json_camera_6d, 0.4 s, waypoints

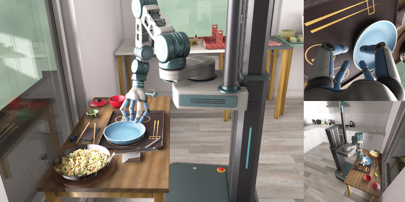R -88 90 1430, -12 99 6, -93 -9 -36, 52, tips 0 -37 157, 35 0 156, 0 34 156, -34 0 156. Base. Camera 693, -4 -92 -40
{"arm": {"position": [-0.088, 0.090, 1.430], "rotation": [0.356, 0.098, -0.929, -0.927, -0.090, -0.364], "gripper": 0.052, "thumb": [0.000, -0.037, 0.157], "index": [0.035, 0.000, 0.156], "middle": [0.000, 0.034, 0.156], "ring": [-0.034, 0.000, 0.156]}, "base": [0.000, 0.000, 0.000]}

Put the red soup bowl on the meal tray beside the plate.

{"arm": {"position": [-0.096, 0.047, 1.457], "rotation": [0.166, 0.139, -0.976, -0.977, -0.114, -0.182], "gripper": 0.060, "thumb": [0.000, -0.040, 0.158], "index": [0.040, 0.000, 0.158], "middle": [0.000, 0.039, 0.158], "ring": [-0.040, 0.000, 0.158]}, "base": [0.000, 0.000, 0.001]}
